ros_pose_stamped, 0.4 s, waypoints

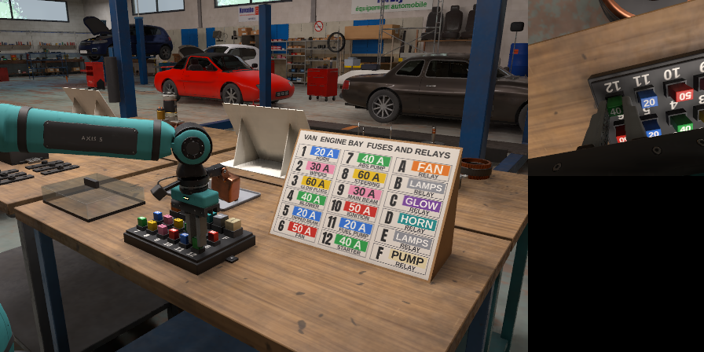R 419 -251 66, 0 -1 -100, -3 100 -1, 19. Base. Camera -164 -961 483, 72 63 -28, 65 -76 -1
pose: {position: {x: 0.4193, y: -0.2507, z: 0.0657}, orientation: {x: -0.014, y: 1.000, z: -0.005, w: 0.002}}
gripper: {position: 0.0189}
base: {forward: 0.0000, left: 0.0000, turn_left: 0.000}

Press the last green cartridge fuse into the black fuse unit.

pose: {position: {x: 0.4199, y: -0.2501, z: 0.0627}, orientation: {x: -0.015, y: 1.000, z: -0.001, w: 0.002}}
gripper: {position: 0.0000}
base: {forward: 0.0000, left: 0.0002, turn_left: 0.000}
